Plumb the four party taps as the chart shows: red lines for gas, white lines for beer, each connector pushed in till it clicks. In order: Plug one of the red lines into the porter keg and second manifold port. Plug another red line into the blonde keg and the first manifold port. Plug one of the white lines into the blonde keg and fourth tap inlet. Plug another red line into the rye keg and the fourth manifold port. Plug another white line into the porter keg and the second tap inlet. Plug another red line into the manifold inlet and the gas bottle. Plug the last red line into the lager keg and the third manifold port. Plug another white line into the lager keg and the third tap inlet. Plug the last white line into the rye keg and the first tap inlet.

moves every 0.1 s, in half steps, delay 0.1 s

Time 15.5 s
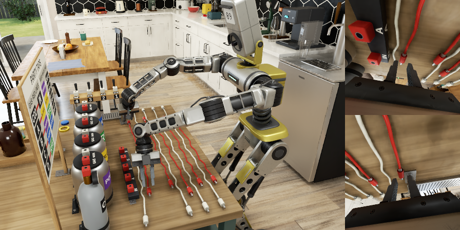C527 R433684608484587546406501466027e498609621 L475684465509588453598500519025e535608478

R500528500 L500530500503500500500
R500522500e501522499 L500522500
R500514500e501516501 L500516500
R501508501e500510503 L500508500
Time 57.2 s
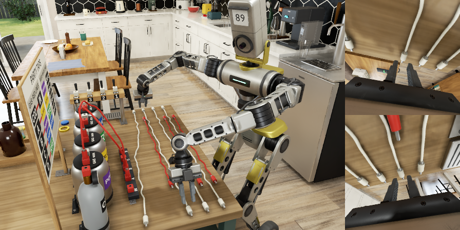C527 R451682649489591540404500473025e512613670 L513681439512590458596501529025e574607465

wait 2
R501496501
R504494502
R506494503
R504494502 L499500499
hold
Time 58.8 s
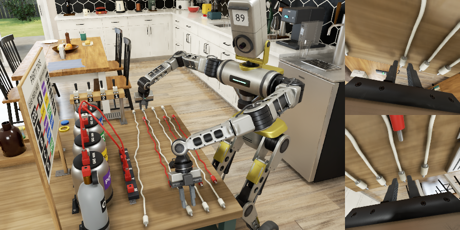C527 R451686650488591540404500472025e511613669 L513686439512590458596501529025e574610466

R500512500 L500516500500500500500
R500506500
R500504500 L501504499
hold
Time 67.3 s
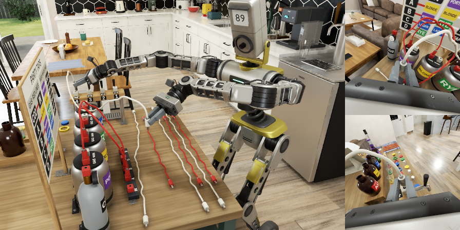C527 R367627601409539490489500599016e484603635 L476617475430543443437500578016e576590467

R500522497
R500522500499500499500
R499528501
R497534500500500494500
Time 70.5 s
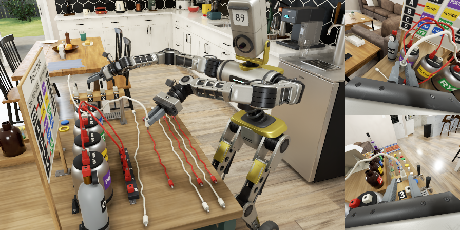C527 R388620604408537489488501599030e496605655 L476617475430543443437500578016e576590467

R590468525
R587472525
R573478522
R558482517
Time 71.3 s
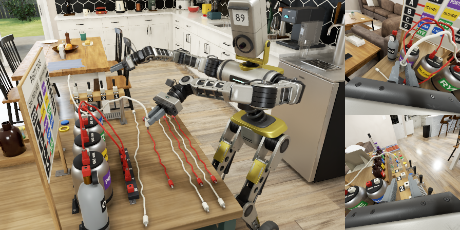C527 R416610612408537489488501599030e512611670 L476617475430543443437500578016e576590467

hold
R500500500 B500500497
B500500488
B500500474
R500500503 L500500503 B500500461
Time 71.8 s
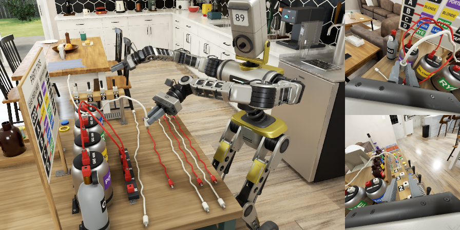C527 R417610614408537490490501599030e514611671 L475617476429543444438500579016e574590468

L498500504 B500500449
R500500503e500508497 B500500440
R500500503500502500500 B500500432
R500500503 B500500427
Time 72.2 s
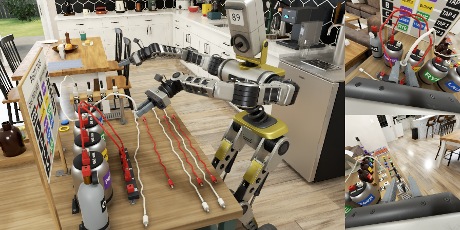C527 R425610640407537503504501600030e529611683 L462617495422543455450500587016e559590472

R501500501 L499498501499502501500 B500500424
B500500424
B500500427
B500500432
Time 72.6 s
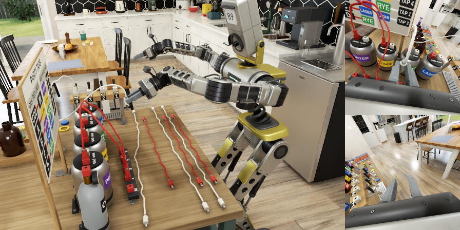C527 R445610678410537525527501596030e555612695 L448617528413542474471500596016e538590484

L501500499 B500500440
B500500449
R499500499 B500500461
L500500497 B500500474
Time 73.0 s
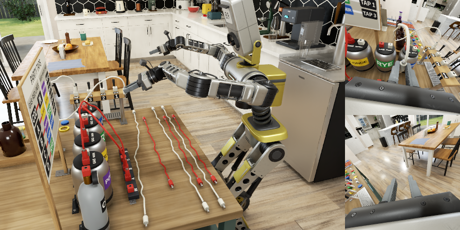C527 R466610704416537541544501590030e578612701 L442617556410542490490500599016e523590496

R497500497 B500500487
R496500496 L499500496
L500500497
R500500500
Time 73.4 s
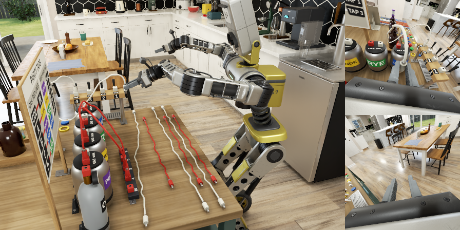C527 R473610710419537545549501587030e584611702 L442617564409542495495500600016e519590500

L500500500500498500500
L500500500
hold
hold
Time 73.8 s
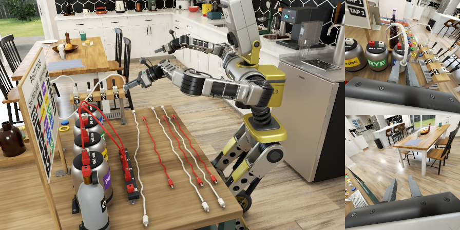C527 R473610710419537545549501587030e584611702 L442617563409542494494500600016e519590500

hold
hold
hold
hold
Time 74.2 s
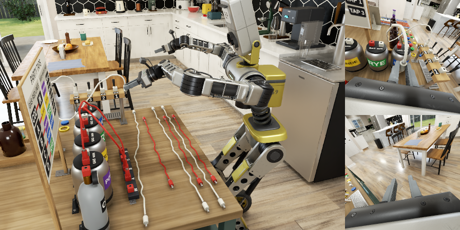C527 R473610710419537545549501587030e584611702 L442617563410542494494500600016e519590500

hold
hold
hold
hold
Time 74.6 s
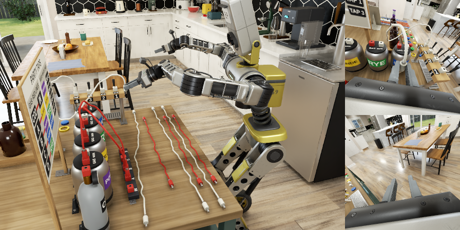C527 R473610710419537545549501587030e584611702 L442617563409542494494500600016e519590500

hold
L499488490
L496476479500498500500
L494466462
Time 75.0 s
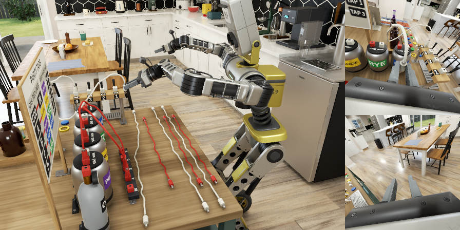C527 R473610710419537545549501587030e584611702 L442616562409542494493500600016e519590499

L490462446500498500500
L486466428500496500500
L484476413500496500500
L483488403500496500500
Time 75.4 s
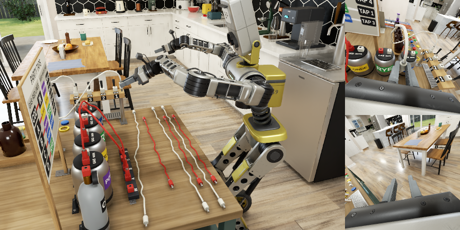C527 R473610710419537545548501587030e584611702 L439609549410542492491500600016e522588491

L483496398500496500500e531502437
L483500398500496500500
L483498398499496501500
L483500398500494500500
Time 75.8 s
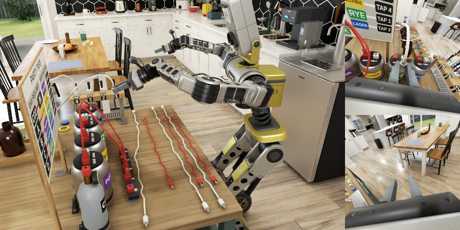C527 R473610710419537545549501587030e584611702 L435608527410543490488500599016e528588478

L480500398
L478502402500496500500e529506464
L473508407499496501500
L461516424500494503500
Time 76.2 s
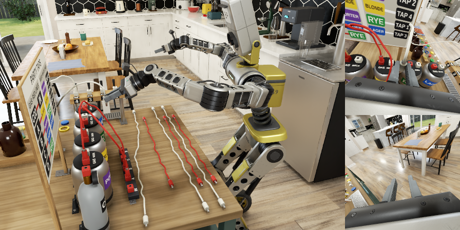C527 R473610710419537545548501587030e584611702 L431608506411543487485500599016e535591468

L449530441
L437540460500496500500
L434544474500496500500
L442542486
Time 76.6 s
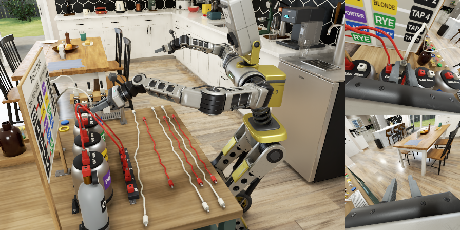C527 R473610710419537545549501587030e584612702 L419615494411542484482500598016e533595469

L456536492
L473526498500498500500
L484516501
L493508501
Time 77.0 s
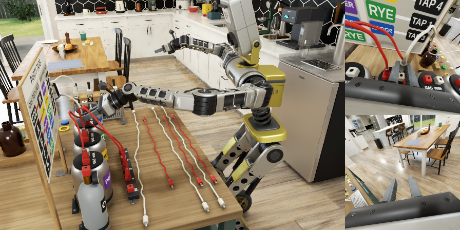C527 R473610710419537545549501587030e584612702 L411622492411543482481500598016e527599476

hold
L500502500
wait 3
L500502503
L498506504499500501500
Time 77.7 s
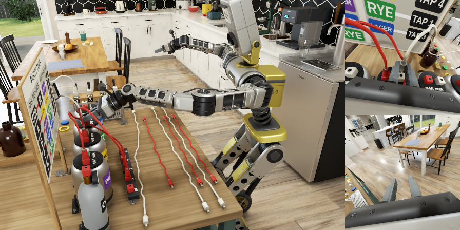C527 R473610710419537545549501587030e584612702 L410623492411542482480500598016e527600477

L498512507
L501518507499500501500
L501520507
L500520503
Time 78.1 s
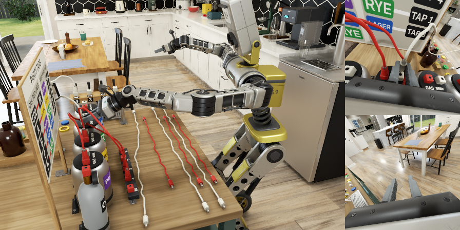C527 R473610710419537545549501587030e584612702 L410625494411542482480501598016e526601477

L498520504
L499522501
L500522500e499500501
L500528500500502497500e499500501
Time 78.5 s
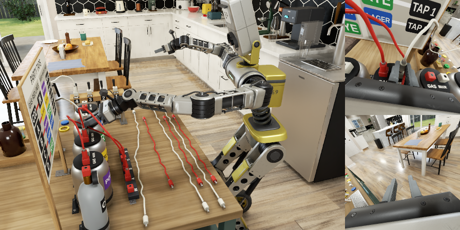C527 R473610710419537545549501587030e584612702 L410629494411541482480501598016e526603477

L500534500e494510503
L500536500500500494500
L499540499
L497544500
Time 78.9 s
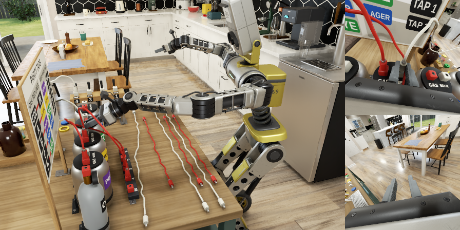C527 R473610710419537545549501587030e584611702 L410631494410540482481501598016e526604477

L497544500503500492500
L497538500
hold
L497538500500500492500
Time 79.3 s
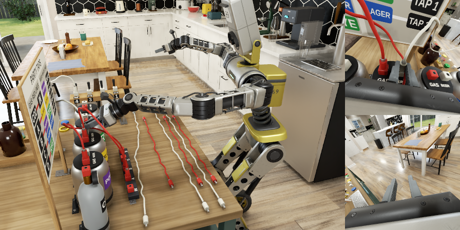C527 R473610710419537545549501587030e584611702 L410632494410540482481501598016e526605478

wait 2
L497532500502500493500
L497526500500500494500
L500516500500500497500
L500508500500500500500
L500504500
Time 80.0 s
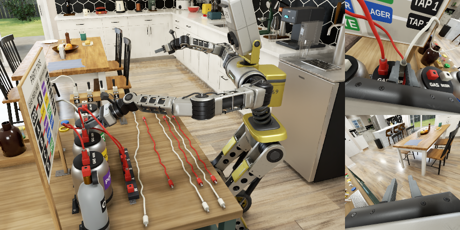C527 R473610710419537545549501587030e584611702 L410632494410540482481501598016e526605477

L499500501500502500514
hold
L500500500500500500500
hold
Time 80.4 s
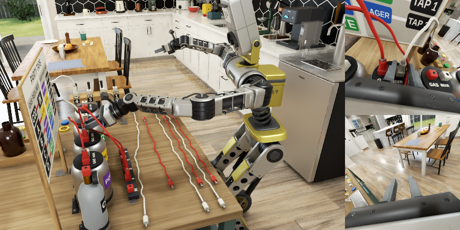C527 R473610710419537545549501587030e584611702 L410632494410540483481500598030e526605477

hold
hold
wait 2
R499506493503496497495 L507496502
R496510484504492493500 L516492502
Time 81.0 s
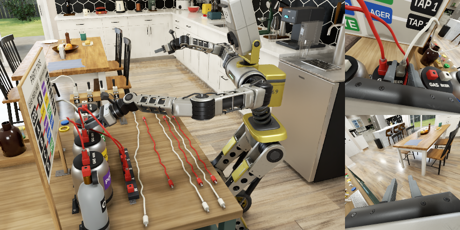C527 R473610710419537545548500588028e584611702 L410632494410540482481500598030e526604477

R494518473509488489500 L527486505
R491524462513482485500 L537482507499500499495
R490528454516478479500 L546478511499502496500
R490530452518476478500 L551474513496506493500e530472468
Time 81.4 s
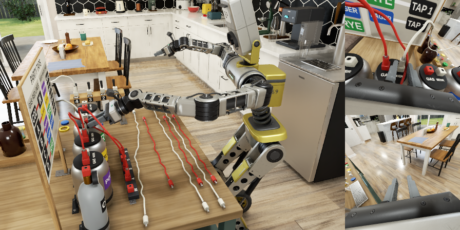C527 R471614703418542539538489592025e583610702 L417628496410540482481501598025e529603473

R490532449518476478500 L553472513493510487500
R490534449518476478500 L555470514491512481500
R490532449518476478500 L556472516488516478500
R490534449518476478500 L558476517485518476500
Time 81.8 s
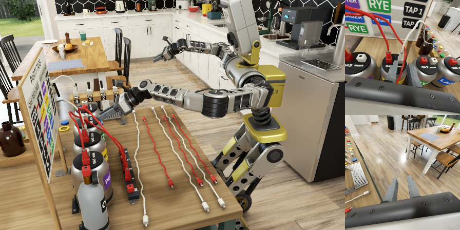C527 R469621692419551530518472594025e579609702 L428622499413548487489508599025e535597466

R490532449518476478500 L560482517485518476500
R490532452516474476500 L563490520485518476500
R491532450516474476500 L566496520486518474500
R491532450518476478500 L566498520486518474500e523474489
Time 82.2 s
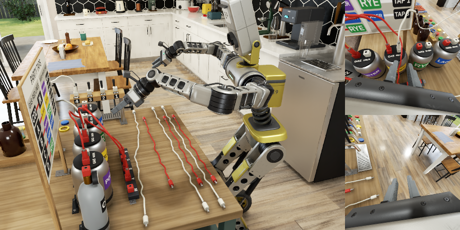C527 R467628682424561523495459591025e573607701 L442619502422561491505520598025e541591463

R491532450518476478500 L567500519485518476500
R493534452518476478500 L567500519485518476500
R491534450518476478500 L569502520486518474500
R491532450518476478500 L566502517485518473500
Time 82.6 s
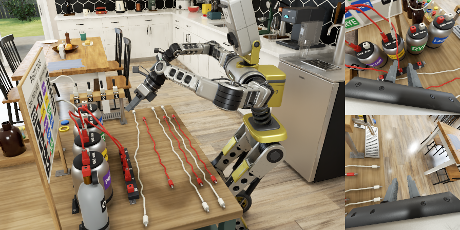C527 R465635671431570519471450582025e564605700 L456619506433574494522528594025e545587460

R491532453518476478500e452486482 L561510511486518474500
R493532452518476478500e455482482 L555518503485518476500
R493530452516476479500 L547532491485518476500
R493530452518474478500 L537544481486518474500
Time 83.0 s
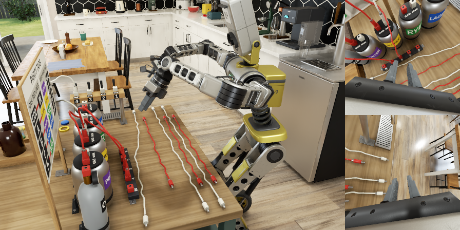C527 R463642660440579517449447568025e554603696 L469621508446584493540532586025e547585459

R491534453518474478500 L530554474486518474500
R491532453518476478500 L526558470485518476500
R493532452518476478500 L525558468485518476500
R493530452518476478500 L525558468485518476500
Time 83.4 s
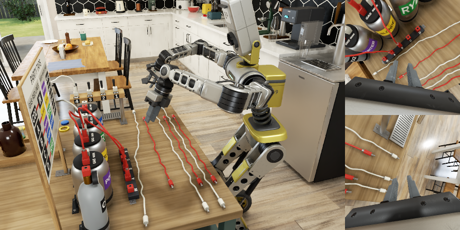C527 R461649650451585517429449549025e543601690 L476633502461592490557532576025e549588458

R493530455518476478500 L526558467486516474500e502510496
R493530455518476478500 L526556467488516476500e502508496
R494530453518476478500 L526556467486518477500
R494530453518476478500 L526558467485518476500
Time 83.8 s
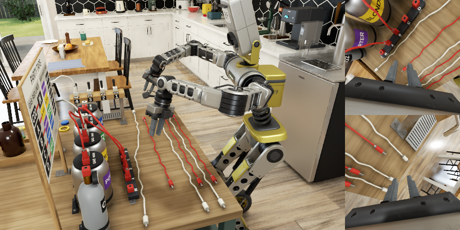C527 R459655640463590521414458529025e532599681 L481645495477596484571528564025e549591456

R493530455518476478500 L526558467485518476500
R491530456516476479500 L526556467485518476500
R493532457516476479500 L525554465486518477500
R494532459518474478500 L523554467486518477500
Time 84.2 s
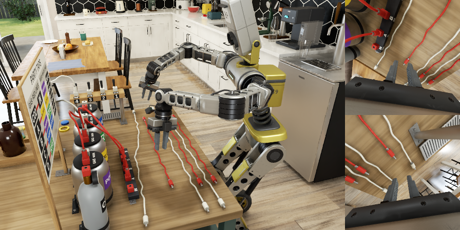C527 R458662630473593527405470508025e522600670 L487658488492597476584520551025e548594456

R495538463518474478500 L526556467485518476500
R494540467518476478500 L525554468485518476500
R495544472516478479500 L522554468486516477500
R496544476515478481500 L521552469486516480500
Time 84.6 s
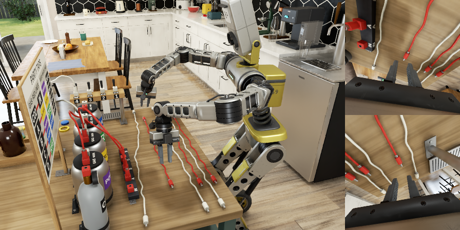C527 R456670623484592535402488487025e514603657 L492669480505594466592509537025e545598457

R498540483513482485500 L518546475489512483500e488508508
R497534489510488490500 L513536485492510488500
R499526493506492494500 L506526492496506493500
R499516496 L503518497
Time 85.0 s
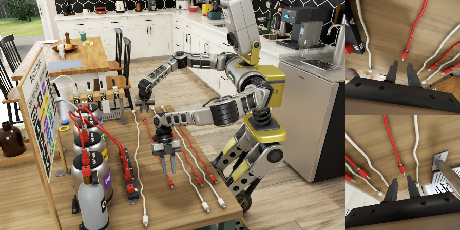C527 R456678619489590541403499475025e511608647 L496679476512590458596501529025e543601459

R499510499 L501510499
hold
R500502500 L500502500
Re499494499
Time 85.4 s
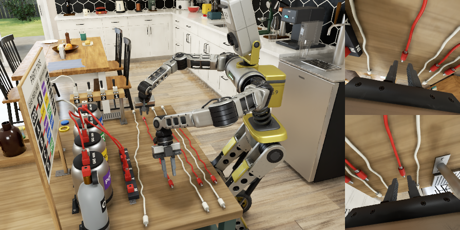C527 R456680619489590542403500474025e510609645 L496680475512590458596500528025e542602459

hold
hold
hold
hold
R499506501 L500506500
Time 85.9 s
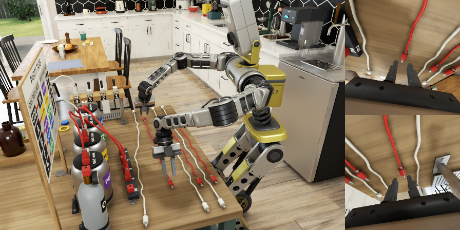C527 R456680619489590542403500474025e510608645 L496681475512590458596500529025e542602459

R500514503501498499500 L501514501
R498524504 L501524501500502500500
R497530503503498500500 L503530500
R497532503 L503532500
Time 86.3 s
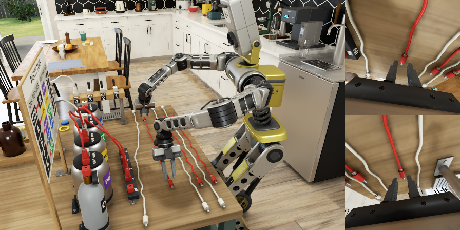C527 R455684620489590542404500473025e510610645 L496684476512590458596500528025e541603460

R499530501 L500528500
R499522501 L500520500
R500516500 L500514500
hold
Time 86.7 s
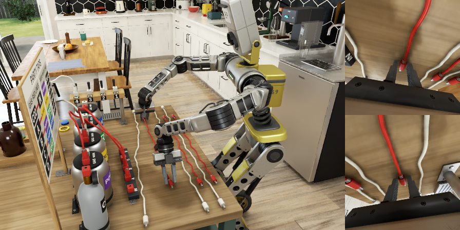C527 R455690620488590543404501473025e510613643 L496690476512590458596500528025e540605460

R500504500 L500504500
hold
R500500500500500500475 L500500500499500499475
hold
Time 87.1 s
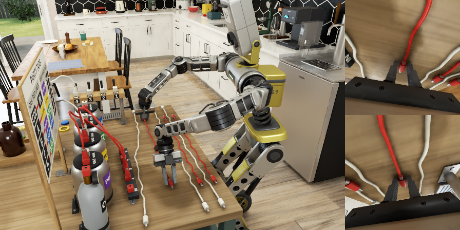C527 R455690620488590543404500473024e510614643 L496690476512590458596500528024e540606460

hold
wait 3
R501492499 L500490503
R502480496 L498478504500500503500
R502464490497500500500 L496462510501498504500
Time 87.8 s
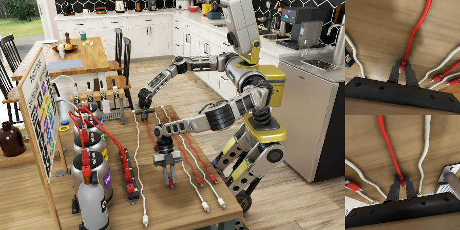C527 R455690620488590543404501473016e510614643 L496690476513590457596500528016e540606461

R503452486493502501500 L495448515506496506500
R503444477489506503500 L490432524508492512500
R505438468482510504500 L487424529511488517500
R505434462476512506500 L484420535515484522500
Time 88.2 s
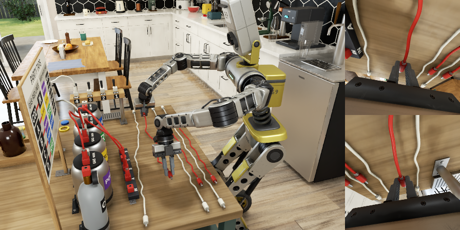C527 R456680617488591539403498474016e510609645 L495679479509592461595504531016e543601459

R507434458473514506500 L484418538516480523500
R505432456470516506500 L482418539518480524500
R504432455470516506500 L479418539518480527500e520474492
R504432455469516508500 L478418538518480527500e514472498
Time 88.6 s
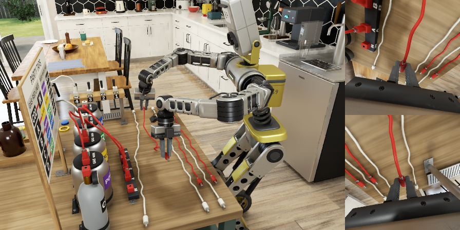C527 R457666608486597522402489486016e512602650 L491661487497596472588516544016e547596456

R505432453469514508500 L474420536518480524500e513472499
R503436453470514506500 L464422534519480526500
R501444449470516506500 L455424531518480527500
R496456440469516508500 L447426528518480527500
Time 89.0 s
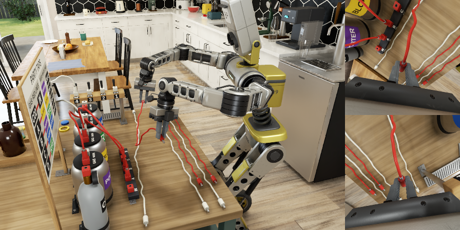C527 R458651598482598501402482500016e513598653 L485644495481597484576525560016e550590456

R492470433469514508500 L441430528518480527500
R486486425469514508500 L437430527518480527500
R482496420470516506500e492508477 L436430525518482527500
R481500419469516508500 L437430524518482527500
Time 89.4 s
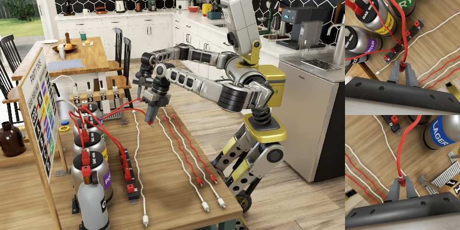C527 R456644584476595481404479516016e513598651 L473628501464593492560530574016e548587459

R482500418470514509500 L436434525518480527500
R482500418470514509500 L430444528518480527500
R481500416469516508500 L424456528516480526500e474484530
R479500417469516508500 L420472529518480527500
